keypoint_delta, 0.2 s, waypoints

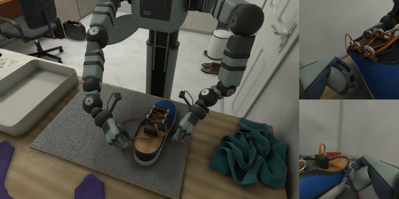R -41 515 304, 79 57 -20, 3 -36 -93, 0, tips 15 32 91, 16 43 92, 5 37 54, -8 35 48. L 102 546 349, -53 82 -22, 31 42 85, 7, tips 15 -25 91, 15 -54 92, 5 -36 62, -8 -34 55. Base. Camera 582, 2 71 71, 100 -3 0

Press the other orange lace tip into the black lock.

R500496501498502498499502499t500506497i501494497m500500500r500500500 L500500500498498497500502504t500500500i501500500m500500500r500500500 B500500500
